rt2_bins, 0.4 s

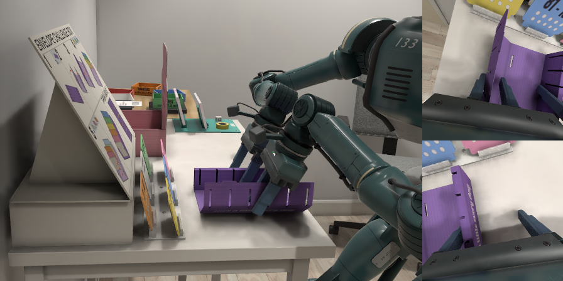R 407 -96 18, 43 0 -90, 0 -100 1, 107. L 407 108 36, 41 -13 -90, 0 -99 15, 31. Base. Camera 629 999 414, -13 -95 -27, -99 13 4

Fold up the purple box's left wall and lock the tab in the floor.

0 128 128 128 128 128 128 4 128 128 111 176 129 128 219 128 128 128
